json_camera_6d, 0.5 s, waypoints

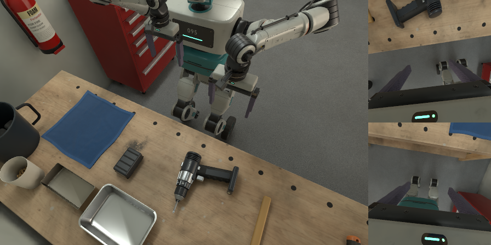R -74 -279 932, 7 53 84, -87 -38 31, 128. L 165 -58 788, 7 53 84, -87 -38 31, 128. Camera 804, -7 -53 -84
{"right": {"position": [-0.074, -0.279, 0.932], "rotation": [-0.492, 0.753, -0.438, -0.868, -0.384, 0.314], "gripper": 0.128}, "left": {"position": [0.165, -0.058, 0.788], "rotation": [-0.490, 0.754, -0.437, -0.869, -0.385, 0.311], "gripper": 0.128}}

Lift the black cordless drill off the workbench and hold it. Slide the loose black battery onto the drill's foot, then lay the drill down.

{"right": {"position": [-0.092, -0.225, 0.911], "rotation": [-0.495, 0.704, -0.509, -0.868, -0.387, 0.310], "gripper": 0.101}, "left": {"position": [0.159, -0.025, 0.774], "rotation": [-0.615, 0.675, -0.407, -0.787, -0.494, 0.371], "gripper": 0.079}}
